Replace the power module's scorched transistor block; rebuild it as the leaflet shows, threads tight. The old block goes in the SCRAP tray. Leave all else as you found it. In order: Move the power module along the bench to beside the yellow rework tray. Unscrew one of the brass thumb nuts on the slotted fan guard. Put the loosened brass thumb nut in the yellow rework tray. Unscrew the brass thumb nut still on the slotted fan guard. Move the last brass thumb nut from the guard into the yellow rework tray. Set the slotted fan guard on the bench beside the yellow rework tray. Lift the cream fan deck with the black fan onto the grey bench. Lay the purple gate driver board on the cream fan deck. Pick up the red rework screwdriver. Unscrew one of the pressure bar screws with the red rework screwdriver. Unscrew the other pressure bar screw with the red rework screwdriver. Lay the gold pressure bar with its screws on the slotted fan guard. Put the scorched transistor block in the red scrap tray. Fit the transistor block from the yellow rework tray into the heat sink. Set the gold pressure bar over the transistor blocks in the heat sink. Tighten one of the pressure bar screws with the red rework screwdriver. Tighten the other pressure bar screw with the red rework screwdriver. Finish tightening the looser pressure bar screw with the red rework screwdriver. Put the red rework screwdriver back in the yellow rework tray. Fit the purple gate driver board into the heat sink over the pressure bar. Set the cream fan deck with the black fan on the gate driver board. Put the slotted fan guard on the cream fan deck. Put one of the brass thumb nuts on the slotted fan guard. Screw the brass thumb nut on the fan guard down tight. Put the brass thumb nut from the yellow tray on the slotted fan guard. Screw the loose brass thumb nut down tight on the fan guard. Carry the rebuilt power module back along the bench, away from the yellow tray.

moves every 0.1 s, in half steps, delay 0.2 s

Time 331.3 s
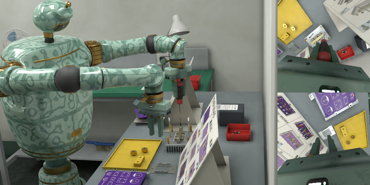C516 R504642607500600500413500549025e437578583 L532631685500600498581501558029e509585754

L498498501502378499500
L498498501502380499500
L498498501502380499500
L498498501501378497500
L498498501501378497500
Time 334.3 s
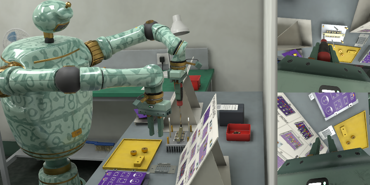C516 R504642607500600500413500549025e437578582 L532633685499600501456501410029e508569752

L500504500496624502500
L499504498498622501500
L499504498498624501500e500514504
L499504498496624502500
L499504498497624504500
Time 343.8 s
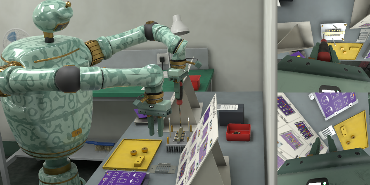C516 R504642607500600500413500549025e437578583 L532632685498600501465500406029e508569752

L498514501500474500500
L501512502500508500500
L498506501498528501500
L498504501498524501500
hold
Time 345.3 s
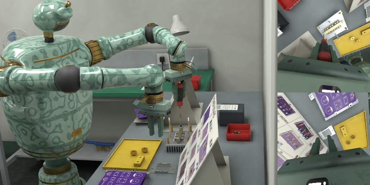C516 R504642607500600500413500549025e437578583 L532633685499600503411500455029e509573752

L499504498497624504500
L499504498497624504500
L497504499497624504500
L497504499497624504500
L497504499497624504500
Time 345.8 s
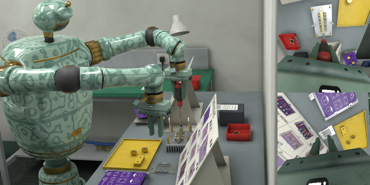C516 R504642607500600500413500549025e437578583 L532634685501600502420500559029e509577753

L497504499497624504500
L496504500497624504500
L496504500497624504500
L496504500499624503500
L497504499500624504500e500514500
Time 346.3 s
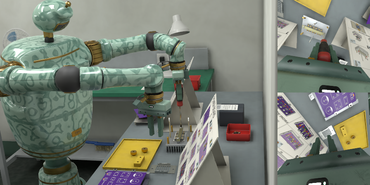C516 R504642607500600500413500549025e437578583 L532634685503600500517500599029e509582754

L497504499500624504500
L496504500500620504500
L496502500499606503500
L496494502499562503500
L498486501499510503500
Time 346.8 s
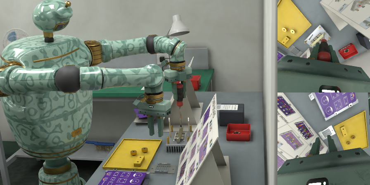C516 R504642607500600500413500549025e437577583 L532634685501600499595499531029e509586754

L498484501501450502500
L497492499502406499500
L500498500501386497500
L501498502501380497500
L498498501502380499500e500474500
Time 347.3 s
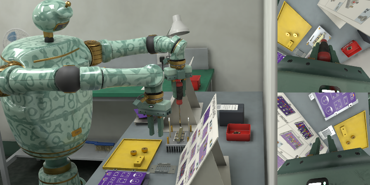C516 R504642607500600500413500549025e437577583 L532632685500600499592500539029e509585754

L498498501502378499500
L498498501501378497500
L498498501501380497500
L498498501502380499500
L498498501500378500500
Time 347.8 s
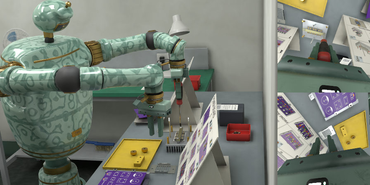C516 R504642607500600500413500549025e437578583 L532632685502600500508500600029e509580754

L498498501500378500500
L498498501502378499500
L498498501502378499500
L500498500501378497500e500476496
L499498498501378497500
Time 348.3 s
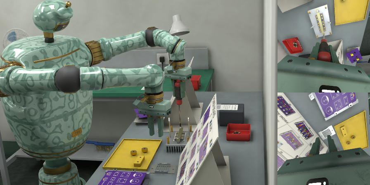C516 R504642607500600500413500549025e437578583 L532632685500600501415500552029e509576753

L497498499502378499500
L498498501500378500500
L498498501500378500500
L498498501502380499500
L497498499502382499500e496474495
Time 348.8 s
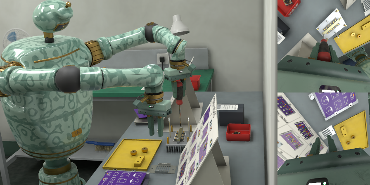C516 R504642607500600500413500549025e437578583 L532632685499600501415500447029e508571752

L497498499501386497500
L497500499501396497500
L500506500500432500500
L500514500
L498512501500510500500
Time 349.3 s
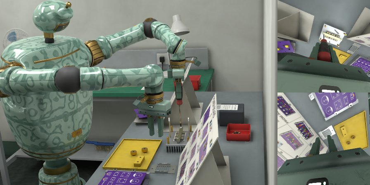C516 R504642607500600500413500549025e437578582 L532632685499600500503500400029e507565752

L498506501500528500500
L498504501498524501500
hold
hold
L500504500500502500500
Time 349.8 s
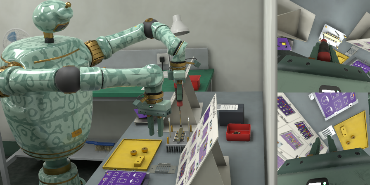C516 R504642607500600500413500549025e437578582 L532634685498600500502500400029e507566752

L497504499500508500500
L498504501498540501500
L498504501498576501500
L500504500499602503500
L500504500499616503500
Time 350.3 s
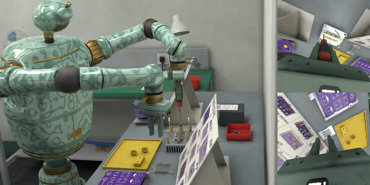C516 R504642607500600500413500549025e437578582 L532634685499600501490500401029e508567752

L500504500497622504500
L498504501496622502500e502518504
L497504499496624502500
L497504499496624502500
L499504498497624504500
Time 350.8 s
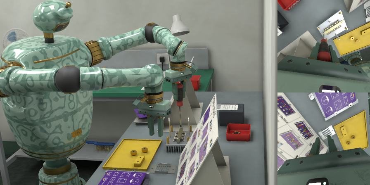C516 R504642607500600500413500549025e437578582 L532634685499600502411500455029e508572752

L499504498497624504500
L497504499497624504500
L497504499497622504500
L497504499497610504500e500516504
L497504499497590504500
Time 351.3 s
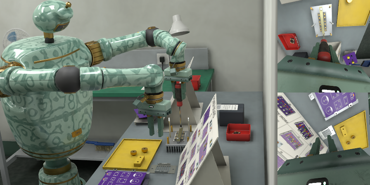C516 R504642607500600500413500549025e437578582 L532634685502600503419500559029e509577753

L497504499497554504500
L496504500497524504500
hold
hold
L496504497499518503500
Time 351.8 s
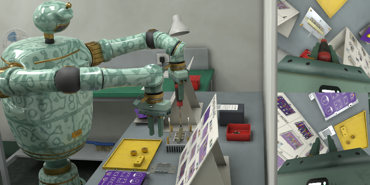C516 R504642607500600500413500549025e437578582 L532634685502600501469499595029e509579754

L496504497499532503500
L497504499499536503500
L496504500497534504500
L496504500497522504500
hold
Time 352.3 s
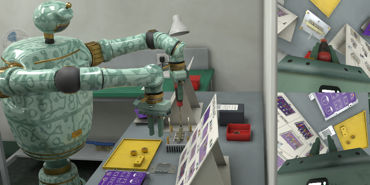C516 R504642607500600500413500549025e437578582 L532634685503600501485499599029e509580753

L497504499499506503500
hold
hold
L496504500499518503500
L496504500499532503500
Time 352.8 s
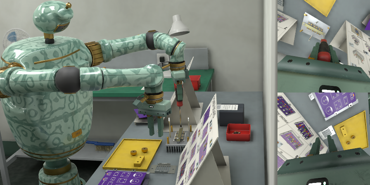C516 R504642607500600500413500549025e437578582 L532634685503600501493499600029e509580754

L496504500499538503500
L497504499499534503500
L497504499499524503500
hold
hold
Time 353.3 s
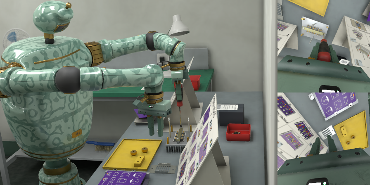C516 R504642607500600500413500549025e437578582 L532634685503600500514499599029e509581754

L496490500499498503500
L496474497499492503500
L496454491498488501500
L494446478500482500500
L490462452502460499500
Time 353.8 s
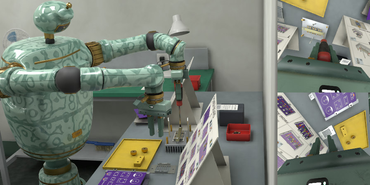C516 R505642607500600500413500549025e437578582 L532632685501600500514500599029e509581754

L486480425502436499500e519462433
L480490408502422499500e518460418
L480490408499420498500e513464418
L481496420499430498500e508472425
L486504438499446498500
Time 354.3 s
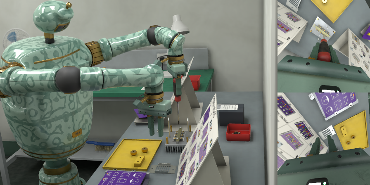C516 R505642607500600500413500549025e437578582 L529624670501600501472499596029e512572741

L491516464500470500500
L497524488500488500500
L500518500
hold
hold
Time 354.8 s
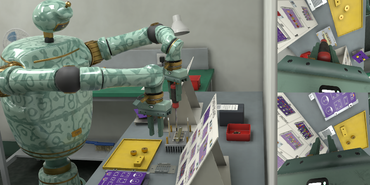C516 R504642607500600500413500549025e437578583 L526626657501600502436499577029e514569727

hold
L498498501
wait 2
L498510501499470498500
L497520499499440498500
L497524499500434500500
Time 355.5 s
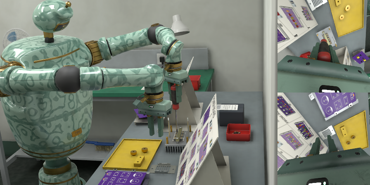C516 R504642607500600500413500549025e437578583 L526627657501600502435499576029e514570728

L497522499502444499500
L498520501502468499500
L498516501500492500500
L498510501498516501500
L498506501498530501500
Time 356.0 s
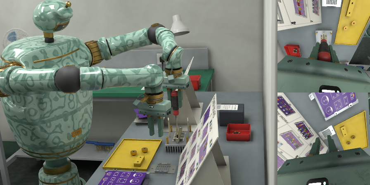C516 R504642607500600500413500549025e437578583 L526633657501600502408500540029e514569727

L500506500500524500500
hold
hold
hold
L500504500498528501500
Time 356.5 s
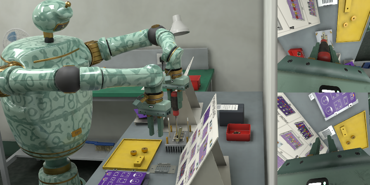C516 R504642607500600500413500549025e437578583 L526634657501600502415500553029e514571727

L500504500498554501500
L500504500498562501500
L498504501498556501500
L498504501498536501500
L498504501498516501500
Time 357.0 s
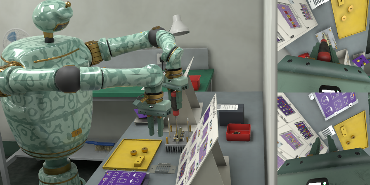C516 R504642607500600500413500549025e437578583 L526634657501600502437500577029e514573727

hold
hold
L500504500499520503500
L500504500499534503500
L498504501498538501500
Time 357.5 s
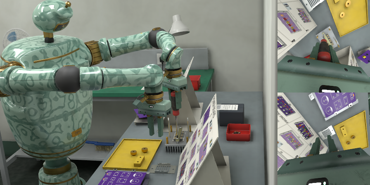C516 R504642607500600500413500549025e437578583 L526634657502600501445500584029e515574728

L498504501500534500500
L497504499500522500500
hold
L498504501
hold
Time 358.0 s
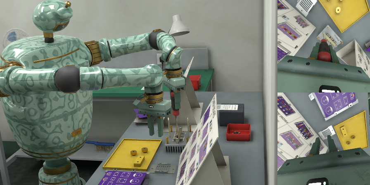C516 R504642607500600500413500549025e437578583 L526634657502600501466500594029e515576728

L498504501498506501500
L498504501498520501500
L498504501501534502500
L499504498501538502500
L498504501500534500500e501504497
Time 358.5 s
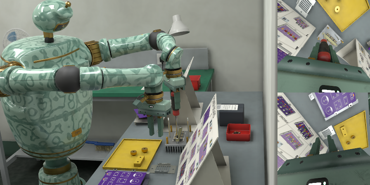C516 R504642607500600500413500549025e437578583 L526634657502600500473500596029e515577728

L498504501498522501500
hold
hold
L500504500500504500500
R496496502502500499525 L500502500
R485480505508500494500 L498488501500498500500
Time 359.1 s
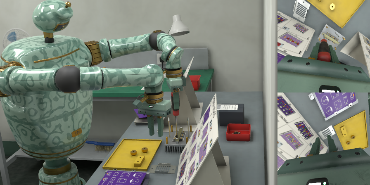C516 R504642607500600500413500549025e437578583 L526634657501600500490500599029e515577728

R469460510515502490500 L498472501500494500500
R451434517525504483500 L497448499499494498500
R436416524532504480500 L497434499
R430406525536504478500 L499418498
R430404525539504479500 L494412496498502501500
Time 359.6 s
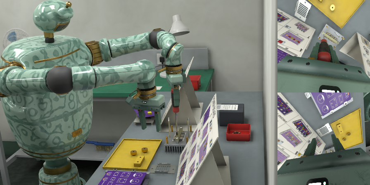C516 R499634610507599510414501550050e430575572 L526629657501600500487500599029e514574729

R430402525541504478500 L467432483486514509500
R430404525539504479500 L435464467472530516500
R431416527539504479500 L414496455460540519500
R437436526535502481500 L402516450454544520500
R462488523523502489500 L400524449449544518500
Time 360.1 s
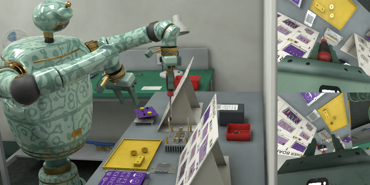C516 R481609616528587540416502554050e407576554 L519611653496599490497510599029e513568730

R493536521 L400522449447544515500e502572523
R512554525 L403522451445540511500e499572521
R516542523 L408520453446536508500e496574515
R510522515 L422514462453530505500e494566512
L442508472464520504500
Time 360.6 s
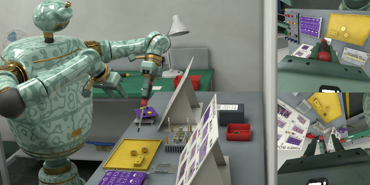C516 R474608622536576553417500556050e398584549 L494616640472585455529552580029e514585735

R498500501 L468504484479510502500
hold
hold
hold
hold
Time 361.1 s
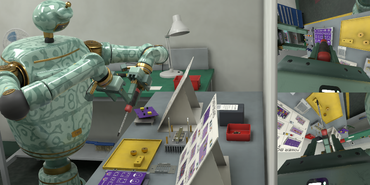C516 R475611624536576554417500556050e400586550 L482618634462571440539571559029e513595737

hold
hold
L500502500
hold
L498500501
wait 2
R507518514
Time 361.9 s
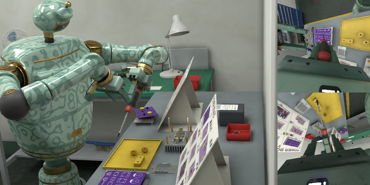C516 R475611624536576554417500556050e400586550 L482619634462571440539571559029e513596737

R515538526
R519550535
R519550535
R517542530
R513530523
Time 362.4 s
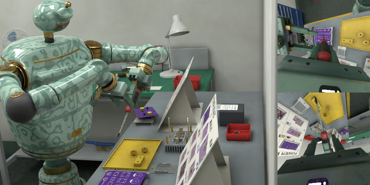C516 R478619629536576554417500555050e404589552 L482619634462571440539571559029e513596737

R506516513
hold
hold
R497498499500500500460
R498498501500500500460
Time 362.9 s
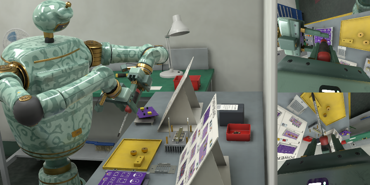C516 R481624633536576554417500555050e408593554 L482619634462571440539571559029e513596737

R500500500500500500460
R500500500500500500490
R500498500500500500490
R500498500500500500490
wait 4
L498500501500502500523
hold
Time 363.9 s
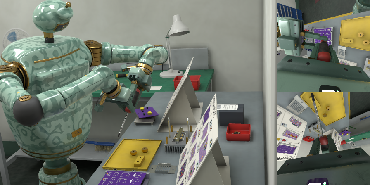C516 R481624633536576554417500555026e408593554 L482619634463571440539571559029e513596737

hold
hold
L504488509
L515468526
L526446545
L537428558
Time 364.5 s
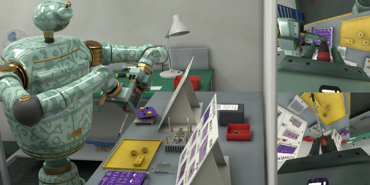C516 R481624633536576554417500555026e408593554 L482618634462571440539571559052e513595737

R496506511493500503500 L539438572513490505500
R491518527479500512500 L536464587536470509500
R485528547465500524500 L530494599554452511500
R481536562453500532500 L526516603565438511500
R479544570446498535500 L524528604567426505500
